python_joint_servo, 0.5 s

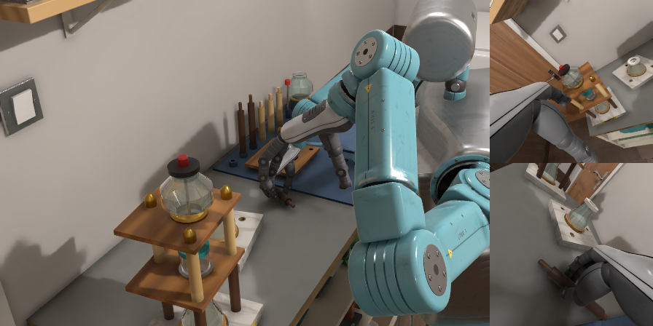R joints 80 74 -93 121 62 -38 19, 455 -264 26, 0 0 -100, 79 61 0, 15, tips 15 31 124, 24 61 125, 6 62 125. L joints 123 64 -48 130 105 -116 68, 341 269 401, 0 0 -100, -100 0 0, 96, tips 15 12 123, 21 -106 124, 4 -106 125. Torso joints 248. Base. Camera 280 1045 878, 17 -85 -50, -98 -17 -6
right.servo_j([1.405, 1.291, -1.632, 2.107, 1.076, -0.658, 0.328])
right.gripper.move(0.015)
right.move_thumb(0.015, 0.031, 0.124)
right.move_index(0.024, 0.061, 0.125)
right.move_middle(0.006, 0.062, 0.125)
left.servo_j([2.144, 1.114, -0.843, 2.272, 1.825, -2.022, 1.179])
left.gripper.move(0.096)
left.move_thumb(0.015, 0.012, 0.123)
left.move_index(0.021, -0.106, 0.124)
left.move_middle(0.004, -0.106, 0.125)
torso.move(0.248)
base.move(0.000, 0.000, 0.000)

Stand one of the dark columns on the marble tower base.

right.servo_j([1.511, 1.337, -1.544, 2.180, 1.241, -0.802, 0.274])
right.gripper.move(0.001)
right.move_thumb(0.016, 0.047, 0.119)
right.move_index(0.023, 0.054, 0.123)
right.move_middle(0.006, 0.054, 0.122)
